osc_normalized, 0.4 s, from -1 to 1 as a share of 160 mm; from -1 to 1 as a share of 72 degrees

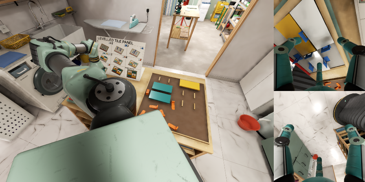R 344 -476 268, 0 0 -100, 0 100 0, 142, tips 0 -82 147, 71 41 147, -71 41 147. L -25 731 84, -6 -7 -100, 61 79 -9, 109, tips 0 62 147, 54 -31 147, -54 -31 147. Base. Head 71 50. Camera 46 74 644, 21 61 -76, 95 -33 0

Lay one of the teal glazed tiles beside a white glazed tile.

[0.001, -0.002, -0.001, 0.000, 0.000, 0.000, -1.00, 0.000, 0.000, 0.000, 0.000, 0.000, 0.000, 0.000, 0.000, 0.000, 0.620, -0.295, 0.024, 0.011, -0.006, 0.000, -0.53, 0.000, 0.000, 0.000, 0.000, 0.000, 0.000, 0.000, 0.000, 0.000, 0.000, 0.000, 0.000, 0.000, 0.000]
